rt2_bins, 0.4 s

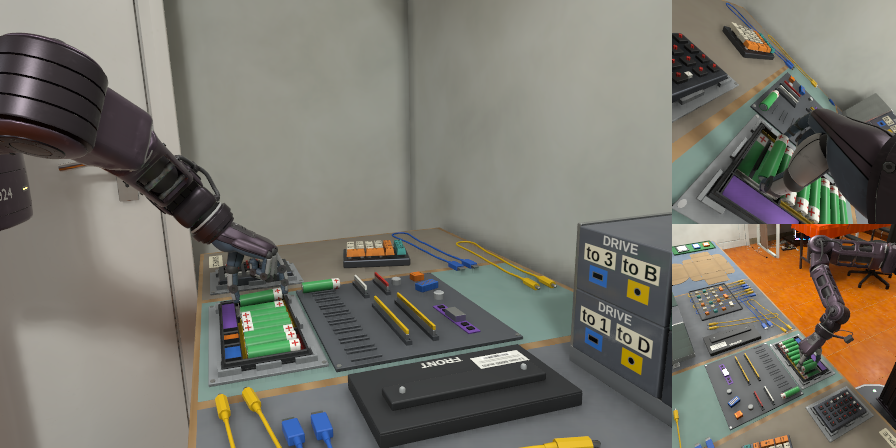R 482 -82 33, 5 0 -100, 99 11 5, 41, tips 13 4 105, 13 76 105, 5 38 53, -8 36 47, -18 34 43. Base. Camera 512 -794 290, 12 97 -22, 99 -14 -5

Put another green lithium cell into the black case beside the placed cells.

0 126 127 122 128 131 128 175 128 128 128 128 128 128 128 128 128 128 128 128 128 128 128 128 128 128
